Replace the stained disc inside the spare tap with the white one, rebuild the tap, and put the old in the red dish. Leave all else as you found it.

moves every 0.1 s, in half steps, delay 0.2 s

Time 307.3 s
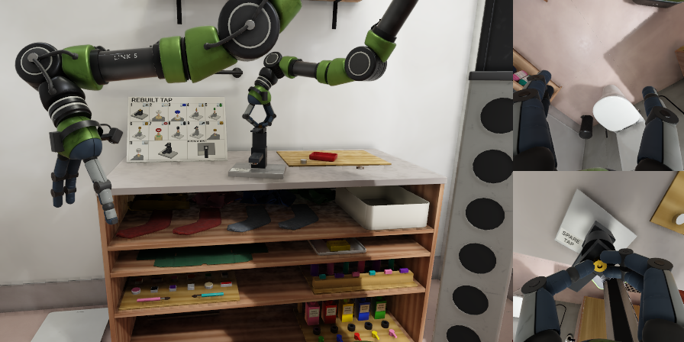C515 R503547586501600500594499535008t500486628i512511630m488512630e587492538 L428557398500600500581500442126t500575645i512426647m488426647e497482415

R502498501501604503500t500503499
R500498500502584501500t500502499i500498499m500497498
R500498500502534501500t500501500i500499500m500499500
R501500498502482501500t500499500i500501500m500501500
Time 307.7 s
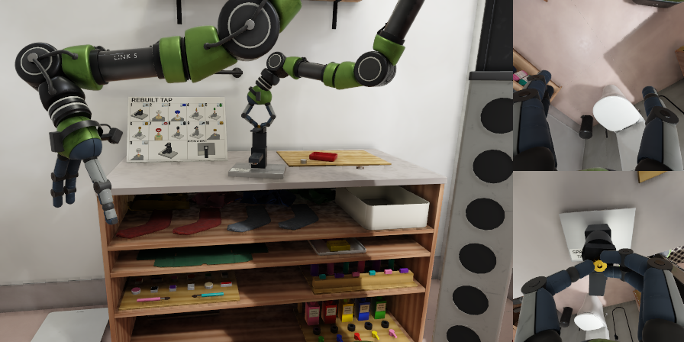C515 R503547586500600499597499475008t500486628i512511630m488512630e591495532 L428557398500600500581500442126t500575645i512426647m488426647e497482415

R503500499502432501500t500498500i500502500m500502500
R503500499500402500500t500497500i500503500m500504500
R503500499500388500500t500496500i500504500
R503498499499382502500i500503500
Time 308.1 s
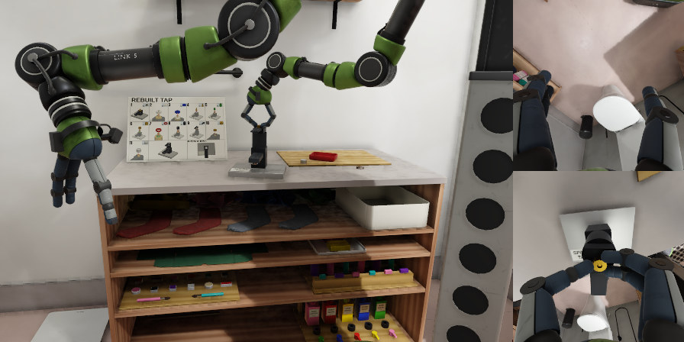C515 R503547586501600500600499499012t500484628i512513630m488515631e590494533 L428557398500600500581500442126t500575645i512426647m488426647e497482415

R503498499499380502500
R503498499499380502500t500498500m500501500
R503498499499380502500
R503498499499384502500t500502502i500497501m500496500
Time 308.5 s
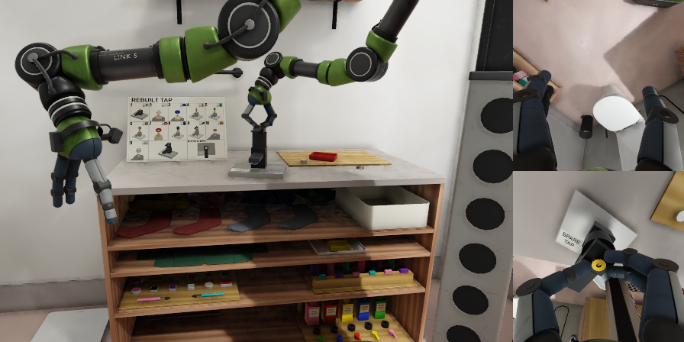C515 R504547586501600501578499562017t500481628i512516630m488517631e584490541 L428557398500600500581500442126t500575645i512426647m488426647e497482415

R503498499497396501500
R503498499497418501500t500503501
R503500499498468499500t500504498i500497498m500497498
R503500499500520500500t500512492i500490494m500490495
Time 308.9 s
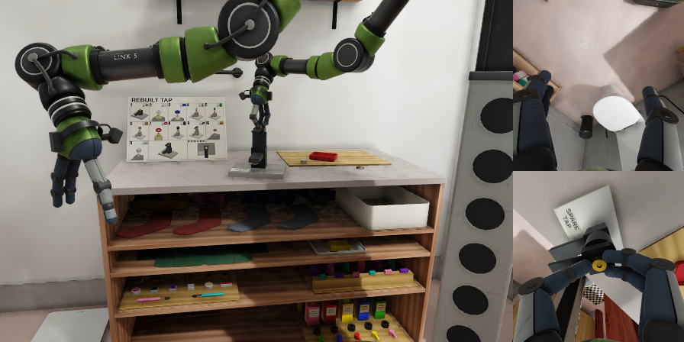C515 R503547586500600500528500596012t500484629i512513631m488513631e575483547 L428557398500600500581500442126t500575645i512426647m488426647e497482415

R503500499500568500500t500514491i500488494m500489494
R503498499500598500500t500508496i500493497m500492497
R503498499500612500500t500504499i500495498m500494498
R502498501499618502500
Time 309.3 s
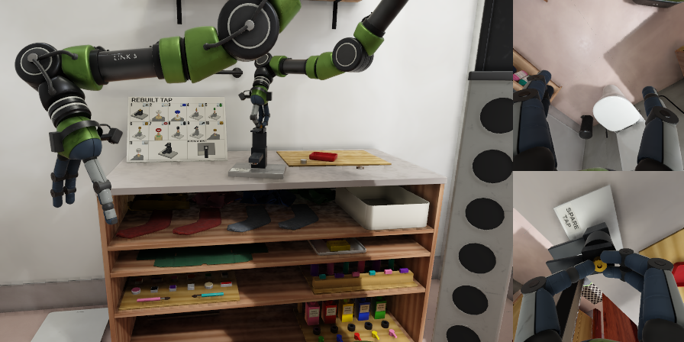C515 R504547586500600500551500586007t500487627i512511630m488512630e579486545 L428557398500600500581500442126t500575645i512426647m488426647e497482415

R500498500501620503500t500505498m500494497
R502498501501620503500t500504498m500495497
R502498501501620503500i500496498m500496498
R502498501501618503500t500503499i500497498
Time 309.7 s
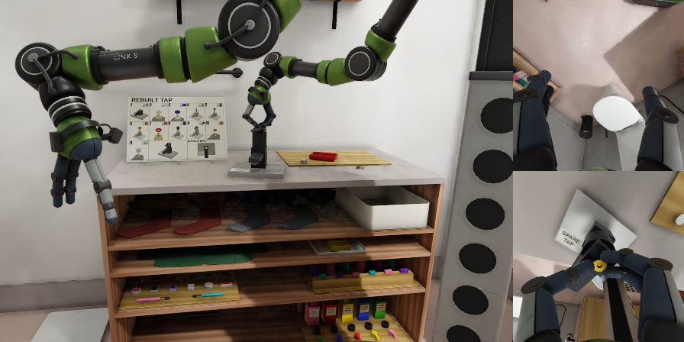C515 R504547586501600500596499527008t500486628i512511630m488512630e587492537 L428557398500600500581500442126t500575645i512426647m488426647e497482415

R502498501501604503500t500502499
R500498500501584503500i500498499m500497499
R500498500502536501500t500501500i500499500m500499500
R500498500502486501500t500499500i500501500m500501500
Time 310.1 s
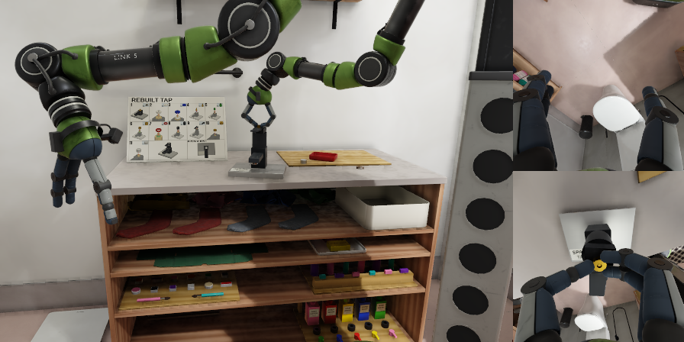C515 R503547586500600500597500475008t500486628i512511630m488512630e591495531 L428557398500600500581500442126t500575645i512426647m488426647e497482415

R503500499500442500500t500498500i500502500m500502500
R503500499500416500500t500497500i500504500m500504500
R503500499499402502500t500497500m500504500
R503498499499398502500t500497500
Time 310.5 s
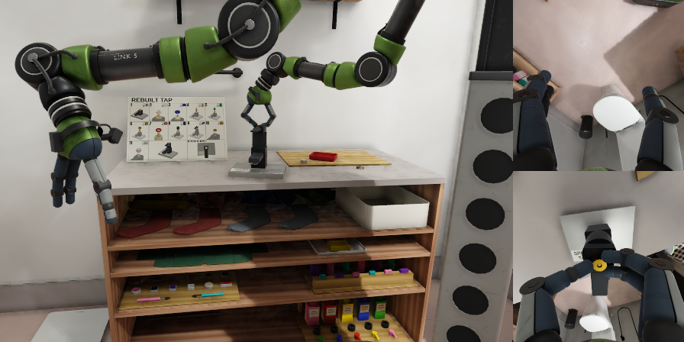C515 R503547586501600500600499494012t500484628i512513631m488514631e590495533 L428557398500600500581500442126t500575645i512426647m488426647e497482415

R503498499499396502500
R503498499499398502500t500502501i500497500m500496500
R503498499499408502500i500497500m500496500
R503498499499428502500t500503501
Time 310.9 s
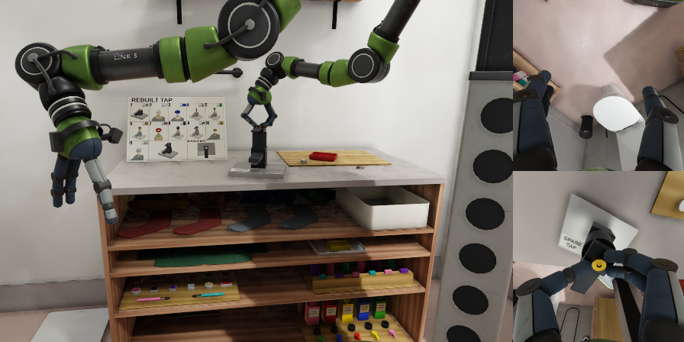C515 R503547586500600500582500557014t500483628i512514631m488515631e585491539 L428557398500600500581500442126t500575645i512426647m488426647e497482415

R502498501500472500500t500503499i500497499m500497499
R502498501500518500500t500509495i500492496m500492496
R503500502500560500500t500509494i500492496
R504498501500584500500t500508495
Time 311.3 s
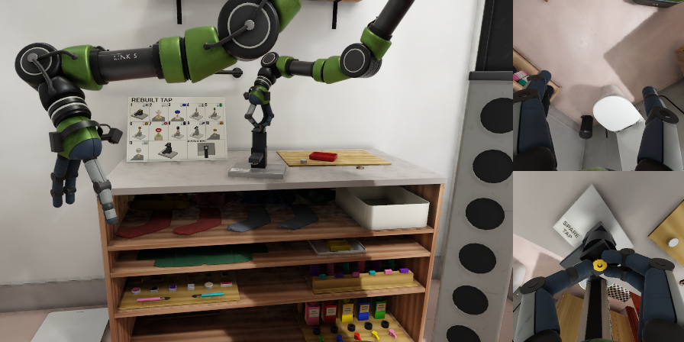C515 R503547586500600500574500567008t500486628i512511630m488512630e582489542 L427557398500600500581500442126t500575645i512426647m488426647e497482415

R503498499500598500500t500506497i500494497
R501498498499602502500t500505498m500494497
R500498500501604503500t500504498
R500498500501602503500t500504498i500495498
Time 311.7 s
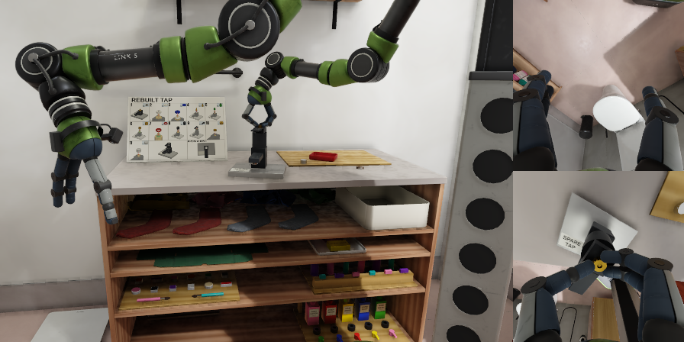C515 R504547586501600500597499526008t500486628i512511630m488512630e588493536 L428557398500600500581500442126t500575645i512426647m488426647e497482415

R502498501502592501500i500496498m500495497
R500498500502574501500t500503499i500497499m500496498
R500498500502546501500t500501500i500499500m500499500
Rt500499500i500501500m500501500
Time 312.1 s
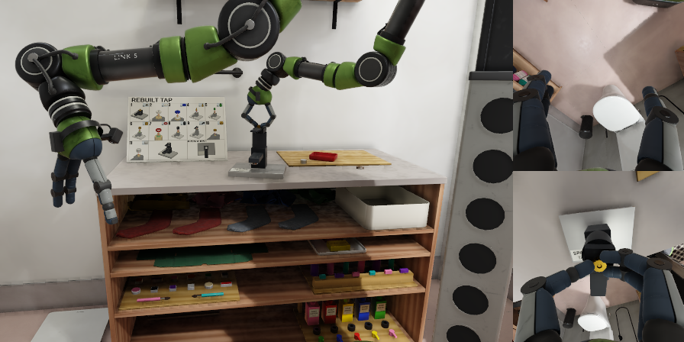C515 R504547586500600500596499473008t500486628i512510630m488512630e591495531 L428557398500600500581500442126t500575645i512426647m488426647e497482415

Rt500498500i500503500m500502500
R503500499500500500500t500496500i500504500m500503500
Ri500504500
Rt500499500
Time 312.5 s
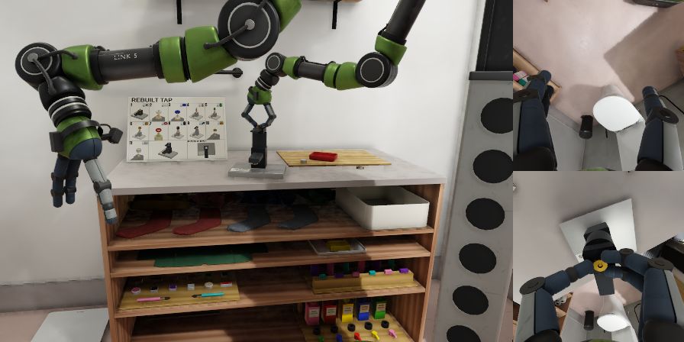C515 R503547586500600500593500464014t500483628i512514631m488515631e591496530 L428557398500600500581500442126t500575645i512426647m488426647e497482415

hold
hold
R504498501500474500500
R504498501500446500500
R504498501500412500500
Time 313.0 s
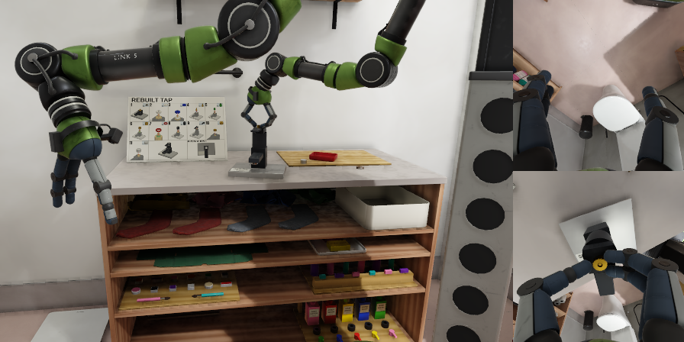C515 R503547586500600500594500467016t500483628i512515631m488516631e591496531 L428557398500600500581500442126t500575645i512426647m488426647e497482415

R503498499499392502500t500503501i500496500m500495499
R502498501499392502500i500495500
R500498500499406502500t500498501i500495500m500495500
R503498499499442502500t500507496i500495497m500495497
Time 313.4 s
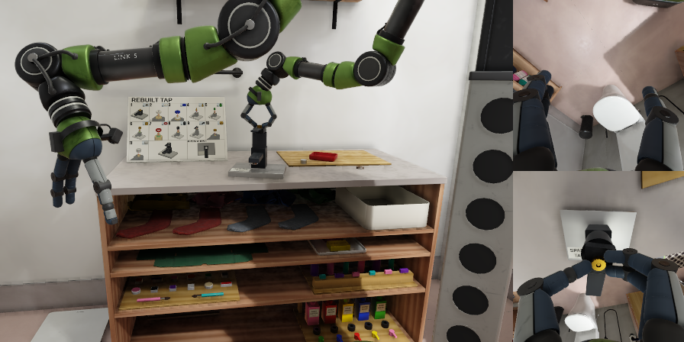C515 R504546586501600500599499513013t500484629i512514631m488514631e588493535 L428557398500600500581500442126t500575645i512426647m488426647e497482415

R503498499499478502500t500516488i500489492m500489492
R502498501499518502500t500519486i500488491m500487491
R502498501500546500500t500515489i500488492m500487492
R503498499500564500500t500512494i500484490m500484490
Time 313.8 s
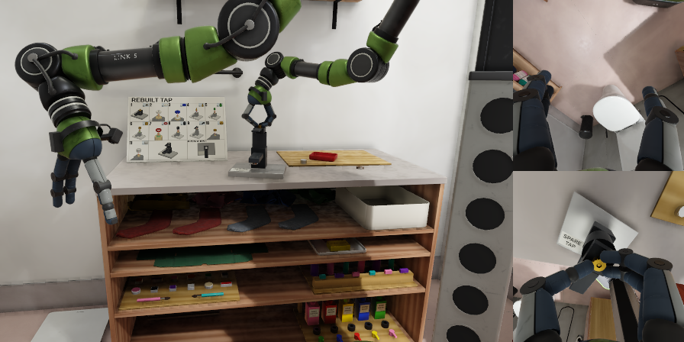C515 R503547586500600500590500543007t500488626i512511630m488512630e587492538 L427557398500600500581500442126t500575645i512426647m488426647e497482415

R502498501502570501500
R502500501501572503500t500514493i500482488m500482488
R503500502501572503500
R503500502500572500500t500512494i500483488m500483488
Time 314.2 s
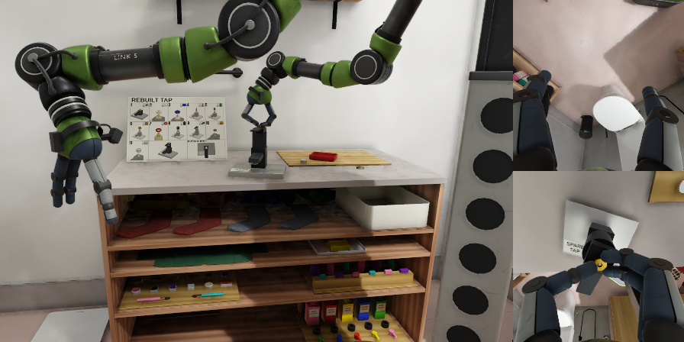C515 R503546586500600500600500510005t500490624i512511631m488512631e590494534 L428557398500600500581500442126t500575645i512426647m488426647e497482415

R502500501500566500500t500509496i500487492m500487492
R502500501500530500500t500503498i500495497m500495497
R503500499500486500500t500499500i500501500m500501500
R503502499500442500500t500498500i500503500m500502500
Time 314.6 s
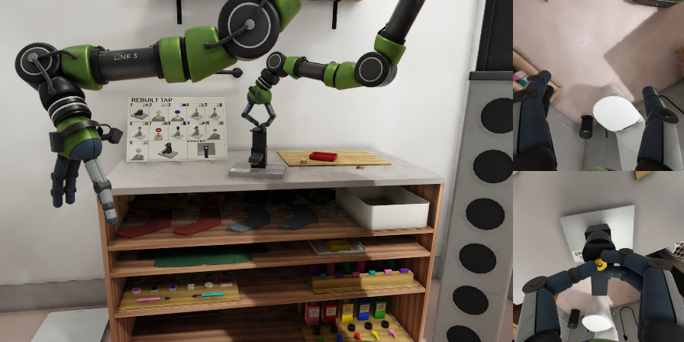C515 R503546586500600500596500471005t500490625i512511631m488513631e591495531 L428557398500600500581500442126t500575645i512426647m488426647e497482415

R503502499500416500500t500496501i500504500m500503500
R503500499499402502500t500496501i500504500m500504500
R503500499499400502500t500494505i500497499m500496499
R503498499499408502500t500499503i500495498m500495498
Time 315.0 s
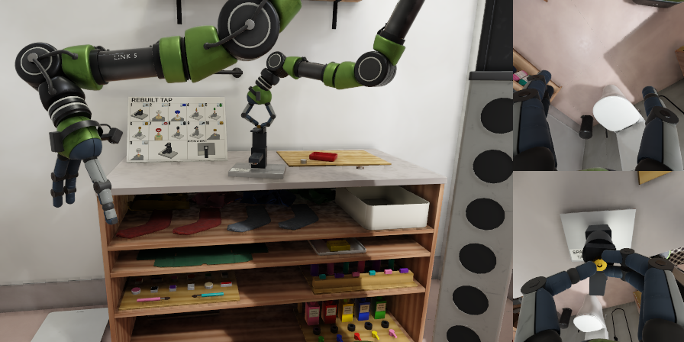C515 R503547586501600501600499501010t500487624i512514631m488515631e589494534 L428557398500600500581500442126t500575645i512426647m488426647e497482415

R503498499499426502500
R503496499499454502500t500503500
R503498499499484502500t500504499i500498499m500497499
R503498499500518500500t500504498i500497499
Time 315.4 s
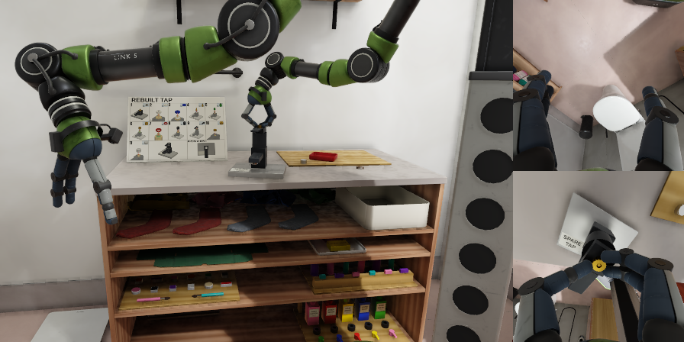C515 R503547586500600500587500549010t500484628i512511630m488512630e585491539 L428557398500600500581500442126t500575645i512426647m488426647e497482415

R502498501500544500500t500505498i500496499m500496499
R502498501500560500500t500505497i500496498m500495498
R502498501500562500500t500506497i500495498m500494497
R503498499499546502500
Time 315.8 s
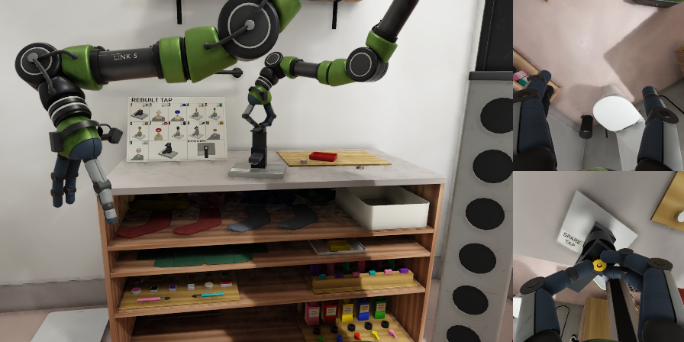C515 R503547586500600500592500540009t500485628i512510630m488512631e587492537 L428557398500600500581500442126t500575645i512426647m488426647e497482415

Rt500507497m500492496
Rt500507496m500491495
Rt500507496i500497498m500490495
Rt500508496
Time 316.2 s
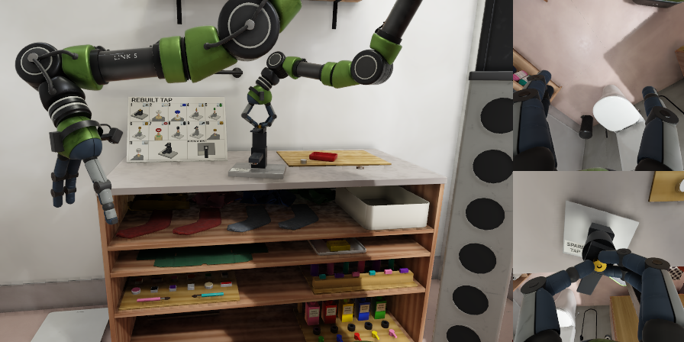C515 R503546586500600500599500517007t500487628i512508630m488513631e589494535 L428557398500600500581500442126t500575645i512426647m488426647e497482415

Rt500508496i500496498m500489494
R503500499500512500500m500488493
R503500499500530500500t500508495i500496498m500487493
R503500499500544500500t500509495
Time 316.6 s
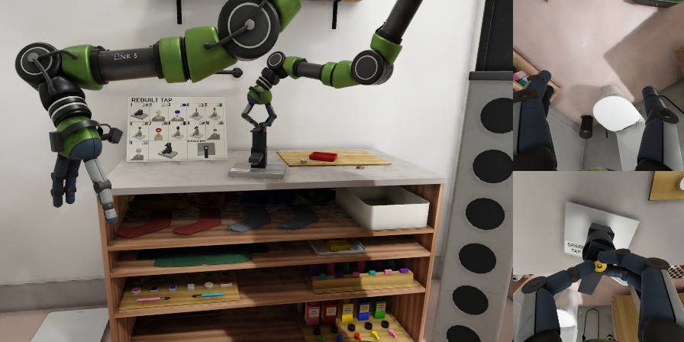C515 R503546586500600500599500515006t500487627i512507629m488514632e589494535 L428557398500600500581500442126t500575645i512426647m488426647e497482415

R503500499502544501500t500509495m500486492
R504502498500534500500t500507497m500485490
R503502499500520500500t500505499i500498500m500485491
R503502499500510500500t500506498m500484490
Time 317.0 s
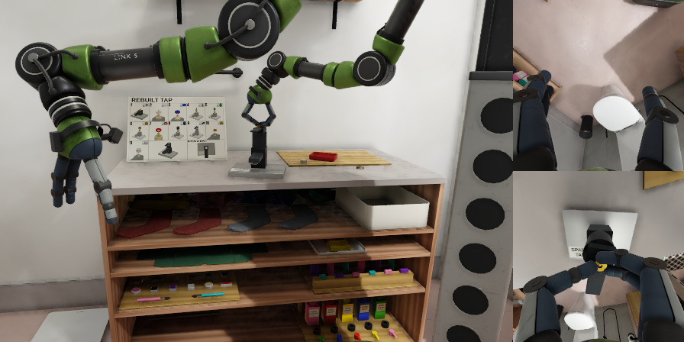C515 R503546586499600500600501493002t500490625i512505628m488514632e590495533 L428557398500600500581500442126t500575645i512426647m488426647e497482415

hold
Ri500498500m500483489
Ri500499500m500485490
Rt500504499m500488493
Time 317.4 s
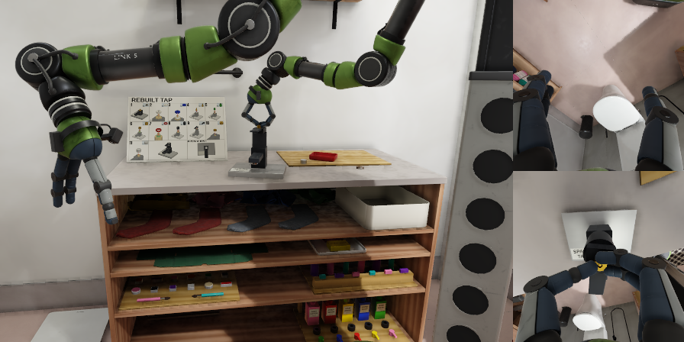C515 R503546586499600500599501489002t500490625i512505629m488514632e590495532 L428557398500600500581500442126t500575645i512426647m488426647e497482415

Rt500501500i500499500m500496498
R504500498t500499500i500501500m500501500
R504490498t500498500i500503500m500502500
R507478500t500499500i500501500m500501500
R523468513501496498500t500498500i500502500m500501499
R545468530501494498500t500494501i500508501m500506500
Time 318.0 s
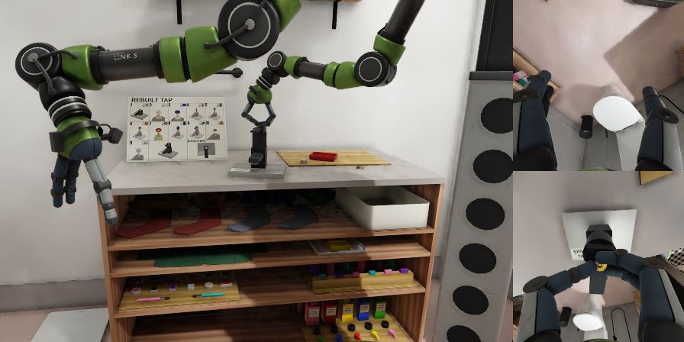C515 R503545586499600500599501489004t500489625i512506628m488515633e591495532 L428557398500600500581500442126t500575645i512426647m488426647e497482415

R572488550501488498500t500488502i500516501m500510499
R592514563498484499500t500490503i500515502m500508499
R604534571498482499500t500493503i500510501m500504499
R605542574498482499500m500501499
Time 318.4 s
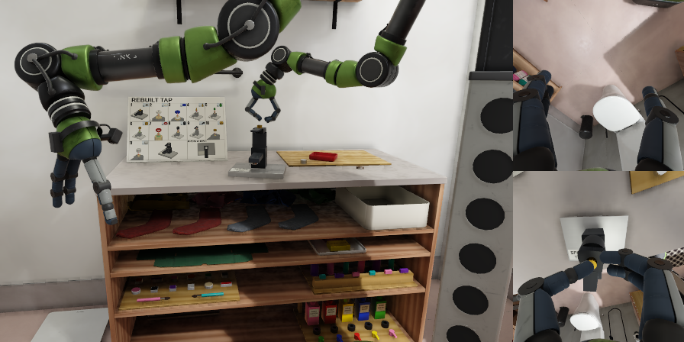C515 R511542591500600501600500493021t500481627i512516630m488522632e594496534 L428557398500600500581500442126t500575645i512426647m488426647e497482415

R605544574501482498500t500498501
R604548571501482498500i500501500
R601556569501484498500
R594562564501484498500
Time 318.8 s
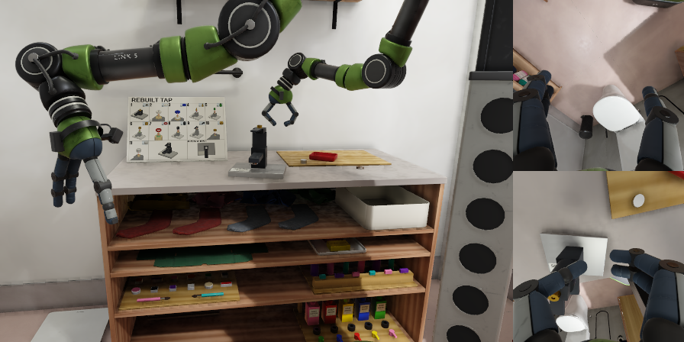C515 R530550605501600500600499505030t500476629i512523630m488524631e600496537 L428557398500600500581500442126t500575645i512426647m488426647e497482415

R581564556501486498500
R568566545501488498500
R552568534500492500500
R541574525500494500500
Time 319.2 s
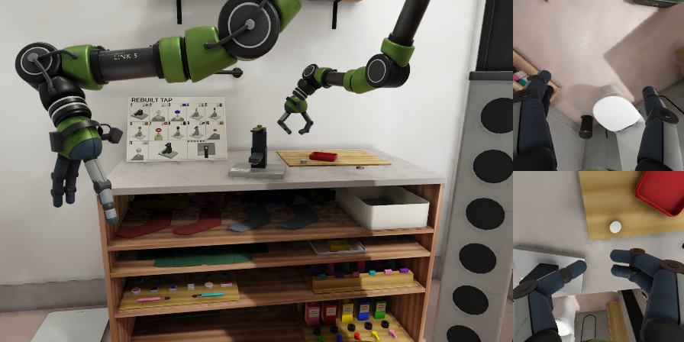C515 R543559614502600500599498512030t500476629i512523630m488524631e602495542 L428557398500600500581500442126t500575645i512426647m488426647e497482415

R527578518
R517578511501498498500
R511568505
R506550502
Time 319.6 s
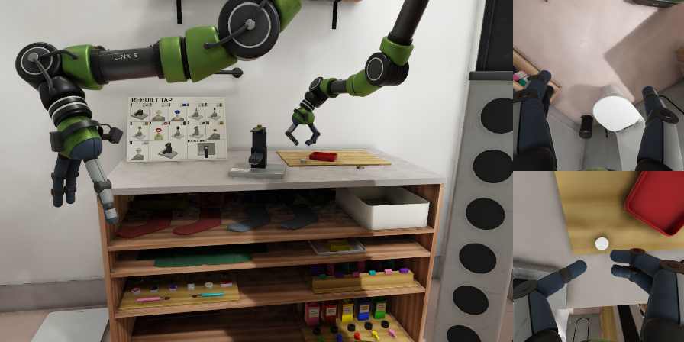C515 R549573619502600500599498516030t500476629i512523630m488524631e602493546 L428557398500600500581500442126t500575645i512426647m488426647e497482415

R504528498
hold
hold
hold
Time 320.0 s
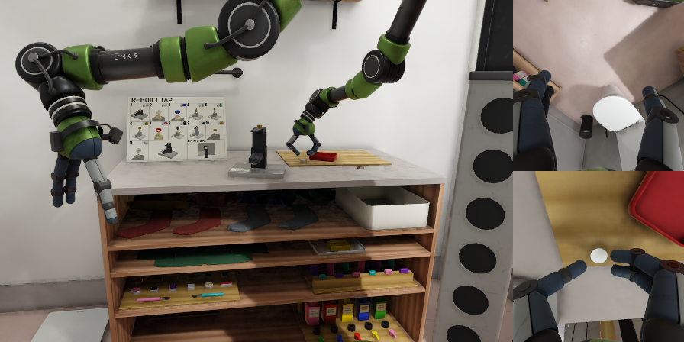C515 R550580619502600500599497516030t500476629i512523630m488524631e601492549 L428557398500600500581500442126t500575645i512426647m488426647e497482415

hold
hold
hold
R500500500
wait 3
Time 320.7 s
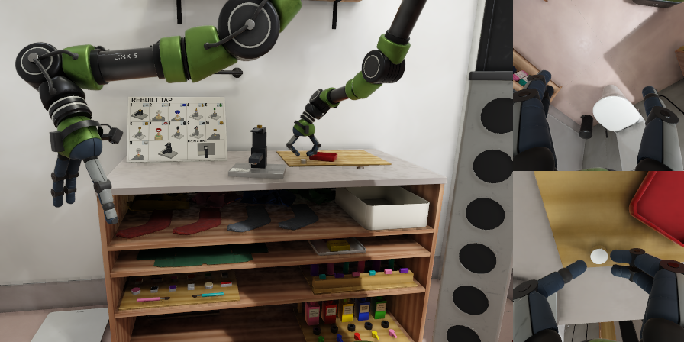C515 R550580619502600501599497516030t500476629i512523630m488524631e601492549 L428557398500600500581500442126t500575645i512426647m488426647e497482415

R501498498
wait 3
R503508499
R503516499
R506528499
R506532499
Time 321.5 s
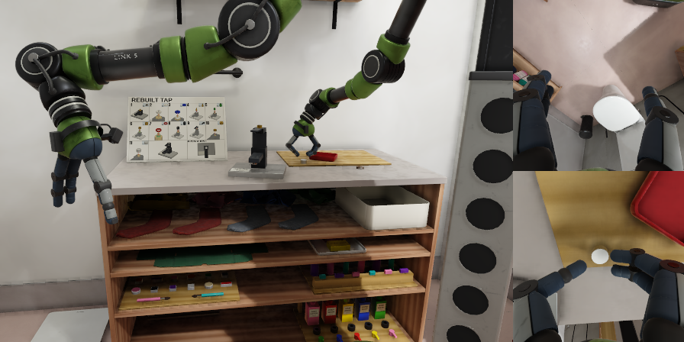C515 R550581619502600501599497516030t500476629i512523630m488524631e601492549 L428557398500600500581500442126t500575645i512426647m488426647e497482415

R506530499
R503522499t500504500i500496500m500496500
R501514498t500505500i500495500m500495500
Rt500505500i500495500m500495500
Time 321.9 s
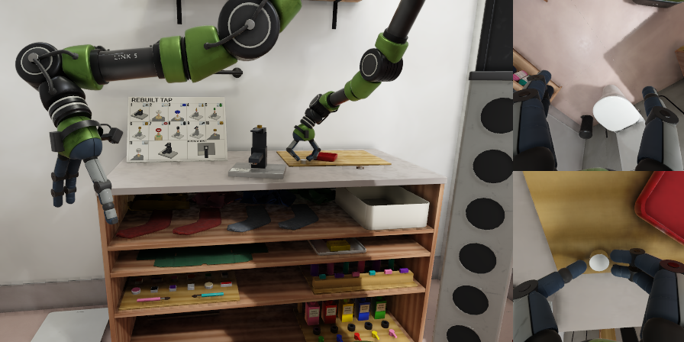C515 R550586619503600501599497516030t500476629i512523630m488524631e600490552 L428557398500600500581500442126t500575645i512426647m488426647e497482415

R501502498t500502499i500498499m500498499
Rt500508496i500494497m500494497
Rt500512493i500491496m500490496
Rm500491496
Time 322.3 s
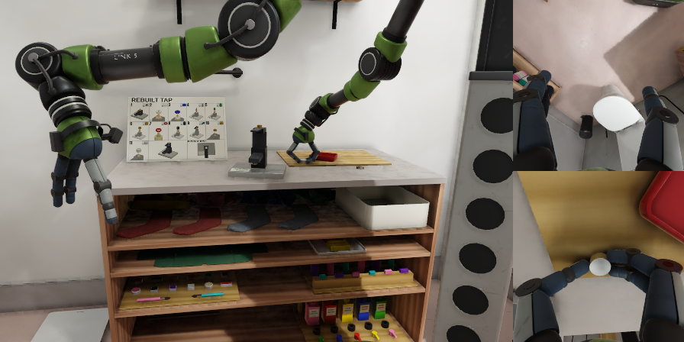C515 R550587619502600501599498516021t500481629i512518630m488519630e599490552 L428557398500600500581500442126t500575645i512426647m488426647e497482415

R503490499t500509496
R503482499t500507497
R503472499t500507498m500492497
R503470499t500506498i500493497m500493497
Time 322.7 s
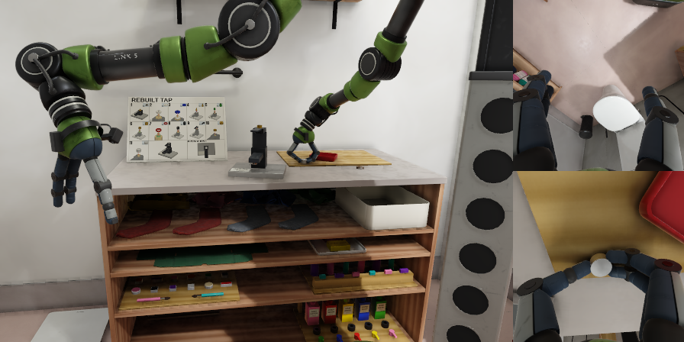C515 R550587619502600501599497516017t500484627i512518630m488518630e600491552 L428557398500600500581500442126t500575645i512426647m488426647e497482415

R501476498t500506498
Rt500505498i500494498m500494498
Ri500495498m500495498
Rt500504498
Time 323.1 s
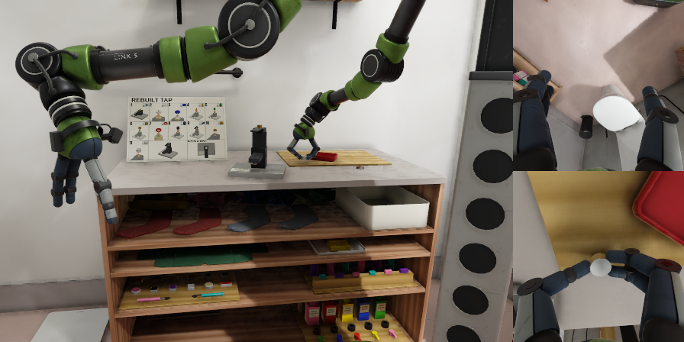C515 R550582619502600501599498516018t500483628i512518630m488518630e601492549 L428557398500600500581500442126t500575645i512426647m488426647e497482415

Rt500504499i500496498
Rt500503499m500496498
R503492499
R503480499i500497498
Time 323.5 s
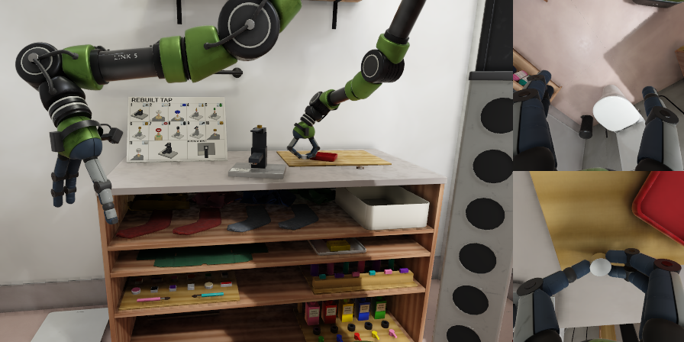C515 R550582619502600501599497516018t500482629i512517630m488518630e601492549 L428557398500600500581500442126t500575645i512426647m488426647e497482415

R501454498t500503499
R495424497i500497499
R484398487
R469386475
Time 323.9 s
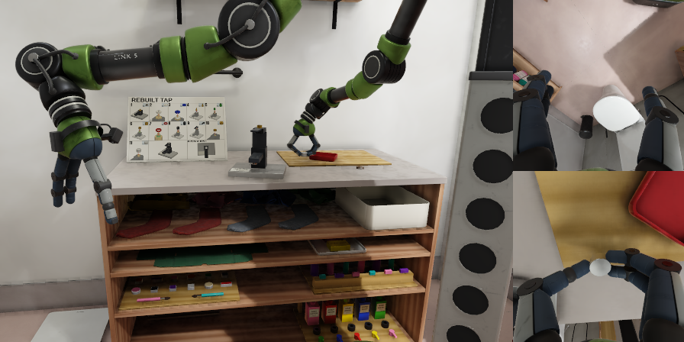C515 R550576619502600501599498516019t500482629i512518630m488518630e602493547 L428557398500600500581500442126t500575645i512426647m488426647e497482415

R449386461499500497500
R430394449
R417406441501500496500m500497499
R407418434501500496500
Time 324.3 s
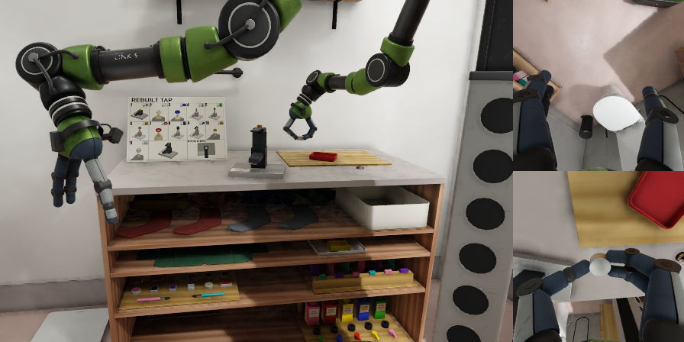C515 R542558613503600501599497516019t500482629i512517630m488518630e602495541 L428557398500600500581500442126t500575645i512426647m488426647e497482415

R400430430501500496500t500503499
R395436426501500496500
R395442426501500496500
R394444425501500496500
